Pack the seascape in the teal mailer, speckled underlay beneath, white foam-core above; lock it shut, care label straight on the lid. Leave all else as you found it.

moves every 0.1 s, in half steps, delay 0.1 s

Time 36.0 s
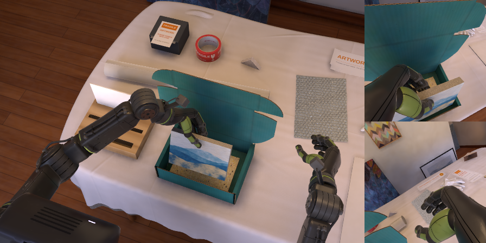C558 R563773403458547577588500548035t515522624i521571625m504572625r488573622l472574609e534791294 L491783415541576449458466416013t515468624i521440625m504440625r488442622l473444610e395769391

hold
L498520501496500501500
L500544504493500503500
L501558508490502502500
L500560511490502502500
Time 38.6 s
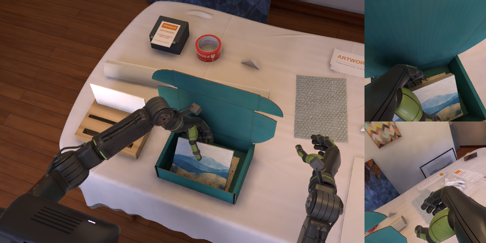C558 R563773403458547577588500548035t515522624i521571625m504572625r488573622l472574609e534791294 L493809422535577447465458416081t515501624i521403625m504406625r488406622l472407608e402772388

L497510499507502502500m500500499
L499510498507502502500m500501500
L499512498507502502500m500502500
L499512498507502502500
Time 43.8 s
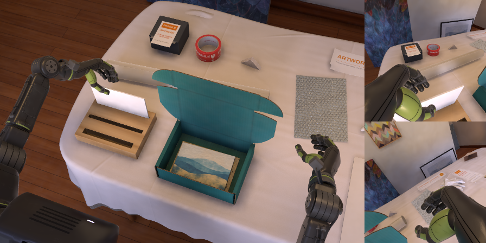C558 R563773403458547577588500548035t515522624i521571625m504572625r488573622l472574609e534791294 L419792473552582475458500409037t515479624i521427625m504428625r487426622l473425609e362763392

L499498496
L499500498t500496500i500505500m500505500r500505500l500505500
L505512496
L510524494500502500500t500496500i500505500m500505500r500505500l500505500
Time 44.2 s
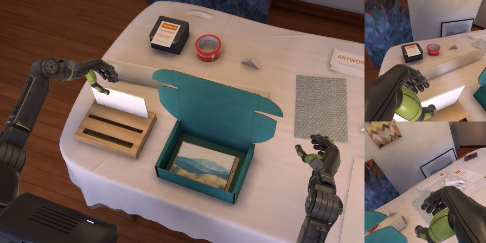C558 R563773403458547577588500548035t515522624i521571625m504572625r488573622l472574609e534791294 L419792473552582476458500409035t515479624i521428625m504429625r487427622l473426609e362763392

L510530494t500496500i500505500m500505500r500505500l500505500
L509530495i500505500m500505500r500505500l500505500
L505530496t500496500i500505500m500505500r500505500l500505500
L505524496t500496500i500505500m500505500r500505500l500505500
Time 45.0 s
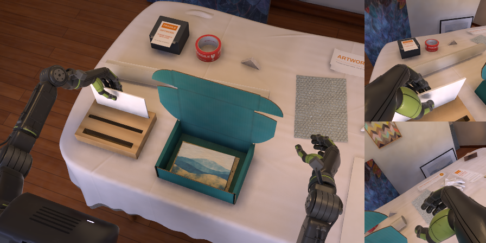C558 R563773403458547577588500548035t515522624i521571625m504572625r488573622l472574609e534791294 L422802472552582475457500410013t515469624i521441626m504442626r487440622l473439609e364767391

Lt500496500i500506500m500505500r500505500l500505500
Lt500496500i500505500m500505500r500505500l500505500
Lt500495500r500504500
Lt500496499i499503499m500501499r500507500l500506500
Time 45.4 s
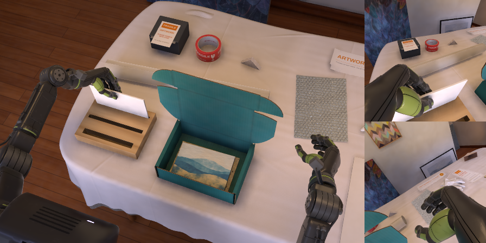C558 R563773403458547577588500548035t515522624i521571625m504572625r488573622l472574609e534791294 L422802472552582475457500410003t515465625i521447626m504447626r487447622l473445609e364767391

Lt501489496i499506497m500502498
Lt502483493i499509496m500504497r501503499
L500500496t502482493r501504498
Li499510496m500504498
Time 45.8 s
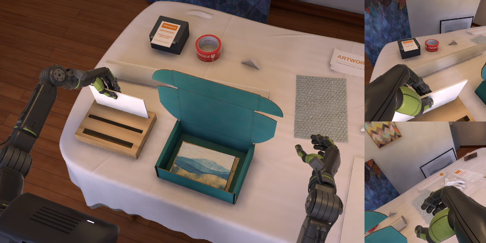C558 R563773403458547577588500548035t515522624i521571625m504572625r488573622l472574609e534791294 L422802473552582475457500410001t515464624i521449625m504448625r487450623l472451609e364766391

Lr501504498
hold
hold
L499478498
L499456498
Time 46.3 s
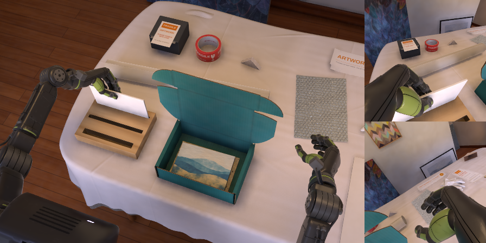C558 R563773403458547577588500548035t515522624i521571625m504572625r488573622l472574609e534791294 L422802472552582476457500410000t515464624i521449625m504449625r487450622l472451609e364767391

L499440498e488476509
L501434497e489472511
L499420498
L502410495
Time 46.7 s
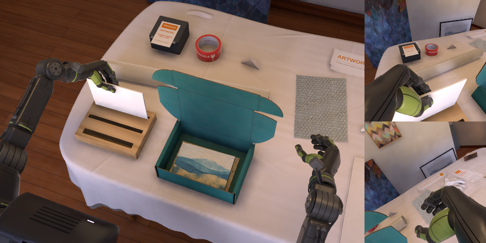C558 R563773403458547577588500548035t515522624i521571625m504572625r488573622l472574609e534791294 L422791472552582476457500410000t516464624i521448626m504449625r488451622l472451609e362763392

L517412478498500501500
L537424458494500502500
L558454439493502503500
L569484428493502503500
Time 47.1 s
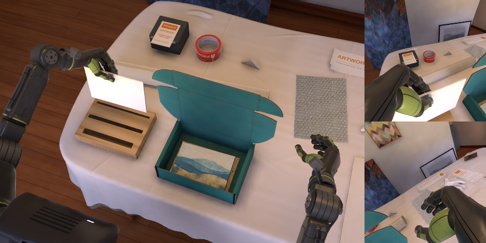C558 R563773403458547577588500548035t515522624i521571625m504572625r488573622l472574609e534791294 L426774468551582474458498409000t516463624i521448626m504449625r488451622l472451609e360757394

L573500424491500504500
L573502424490500502500
L573502424490502502500t500483494m500502499r500502499
L573504424491502504500e522508502
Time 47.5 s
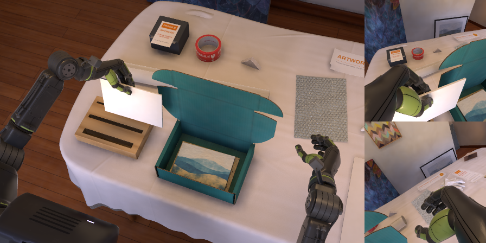C558 R563773403458547577588500548035t515522624i521571625m504572625r488573622l472574609e534791294 L442772452549581469458491410000t516463624i521448626m504449625r488451622l472451609e361761393

L573502424491502504500
L573502424491502504500
L575506428491500504500
L577508433489500504500
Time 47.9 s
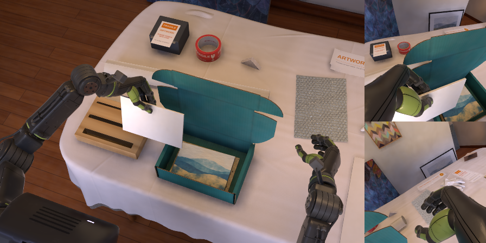C558 R563773403458547577588500548035t515522624i521571625m504572625r488573622l472574609e534791294 L458773436546580463457484411000t515463624i521448626m504449625r487451622l472451609e367763393

L582512440489500504500
L587516449487502505500
L589520459487502505500
L584520467487500505500
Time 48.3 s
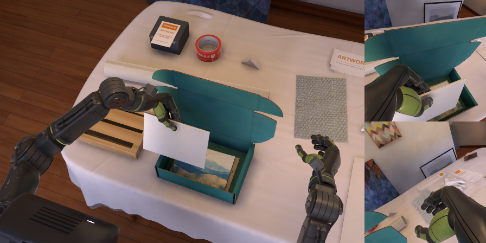C558 R563773403458547577588500548035t515522624i521571625m504572625r488573622l472574609e534791294 L476776423543578456457475413000t515463624i521448626m504449625r487451622l472451609e381765394

L565518475489498504500
L544512481493500503500
L520504490
hold
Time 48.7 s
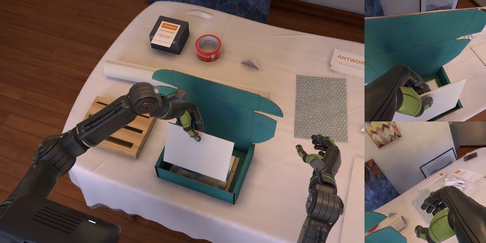C558 R563773403458547577588500548035t515522624i521571625m504572625r488573622l472574609e534791294 L491781417541576449458466416000t515463624i521448626m504449625r487451622l472451609e395764393

hold
hold
hold
hold
Lt499484494
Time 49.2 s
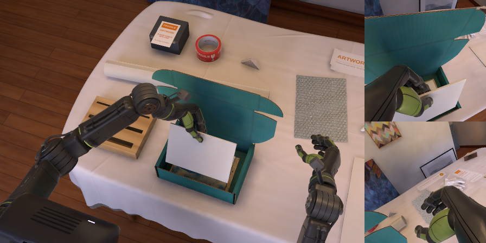C558 R563773403458547577588500548035t515522624i521571625m504572625r488573622l472574609e534791294 L492781417541576449458466416000t515463624i521448626m504449625r487451622l472451609e396764393

L496496500
hold
hold
hold
L499498503507500495500
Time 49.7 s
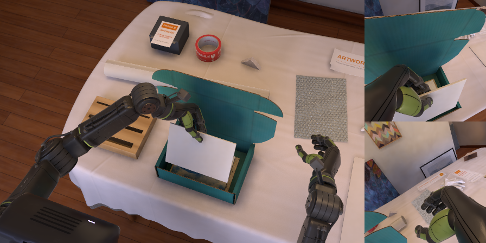C558 R563773403458547577588500548035t515522624i521571625m504572625r488573622l472574609e534791294 L492781417541576449458466416000t515463624i521448626m504449625r487451622l472451609e395764393

L498504505512502491500
L495530504
L496554500496500500500
L497558497489500504500
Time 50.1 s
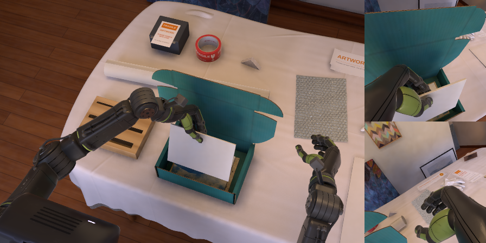C558 R563773403458547577588500548035t515522624i521571625m504572625r488573622l472574609e534791294 L492785418543577452456471415000t515463624i521448626m504449625r487451622l472451609e393767392

L497550497489500504500
L497538499493500503500e503506497
L497530499494500502500i499512495m500502500r501503499
L498524501496500501500
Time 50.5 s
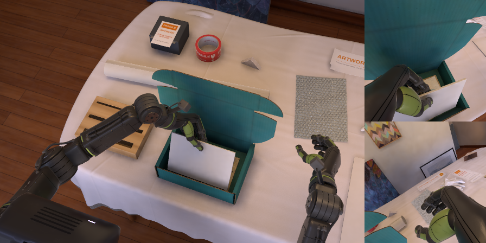C558 R563773403458547577588500548035t515522624i521571625m504572625r488573622l472574609e534791294 L492796417541574447457464417000t515463624i521448626m504449625r487451622l472451609e394770390

L497522499496500501500
L497512499
hold
L499498498
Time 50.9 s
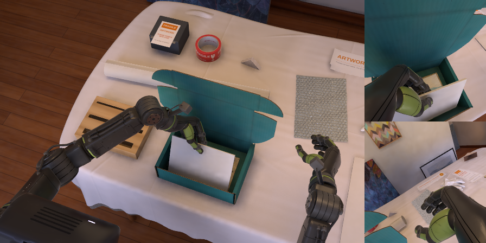C558 R563773403458547577588500548035t515522624i521571625m504572625r488573622l472574609e534791294 L492800418540573445458462418000t515463624i521448626m504449626r487451622l472451609e395771390

hold
L497498499t499488496i499509497
L498500505501498502500t500496499i500503499m500501500r500501500
L500500511500496504500t500501500i500499500m500499500r500499500l500499500
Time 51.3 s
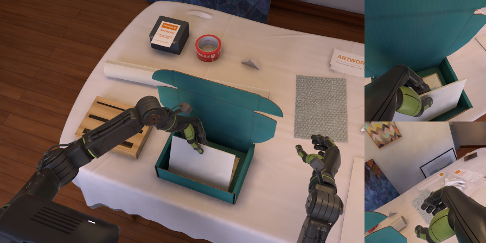C558 R563773403458547577588500548035t515522624i521571625m504572625r488573622l472574609e534791294 L492800418540573445458462418000t515464624i521448626m504449626r487451622l472451609e395771390

L503500512500496506500t500503500i500496500m500496500r500496500l500496500
L503502512500498506500t500505500i500495500m500494500r500497499l500495500
L503502512500498506500t500517500i500482500m500485500r500483500l499478501
L503500512500498506500t500526500i500474499m500474500r500470500l500474501
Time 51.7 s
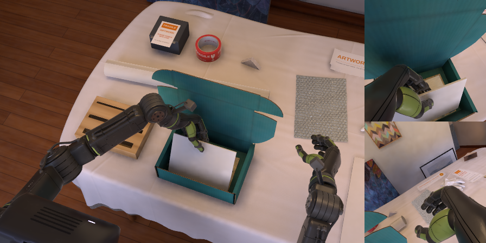C558 R563773403458547577588500548035t515522624i521571625m504572625r488573622l472574609e534791294 L493801421538575446461459417009t515468624i521443626m504444626r487447622l473447609e397769390

L503502512500496506500t500534500i500466499m500464499r500464501l500463498
L503504512500496506500t500522500i500474500r501474500l500475497
L503506507503500503500m500484499r500484499l501484496
L501508504507502502500i500495500r500492499l501494498
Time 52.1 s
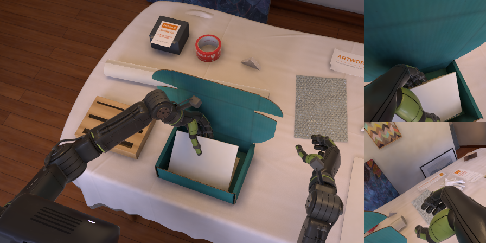C558 R563773403458547577588500548035t515522624i521571625m504572625r488573622l472574609e534791294 L494802423535577447465458416079t515501625i521407626m503408625r488410623l472408608e401767391

L499512503507502502500
L499512503507500502500
L499512503507500502500m501500500
L501512502509502501500
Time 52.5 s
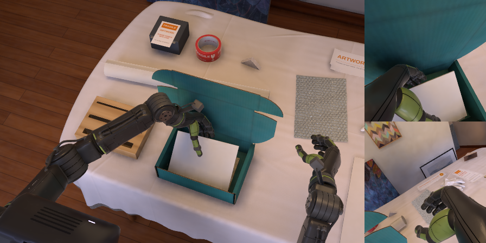C558 R563773403458547577588500548035t515522624i521571625m504572625r488573622l472574609e534791294 L494805424534580450465462415082t515502625i521405626m503405625r487404622l473405607e402767390

L500514500513502499500
L499518498516502496500
L497520499517500495500
L497520497517500495500
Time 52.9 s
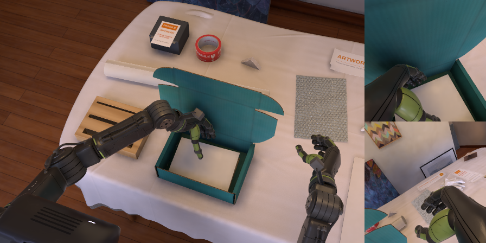C558 R563773403458547577588500548035t515522624i521571625m504572625r488573622l472574609e534791294 L495809425534584458463471412082t515502625i521405626m504405625r487404622l473405607e401770389

L499520496517502495500m500499501
L499522496517502495500
L497520497514500497500
L497520497510500498500m500500499
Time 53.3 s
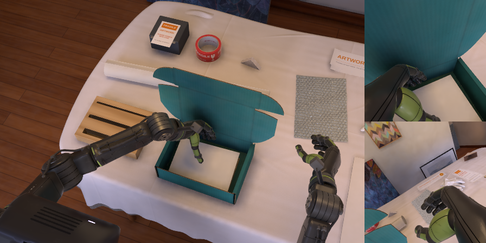C558 R563773403458547577588500548035t515522624i521571625m504572625r488573622l472574609e534791294 L495814425536588469462484409083t515502625i521405626m504404626r487404622l473405607e397774387

L499520496507500497500
L499520496507500497500
L497520499507500497500
L497518499507500497500
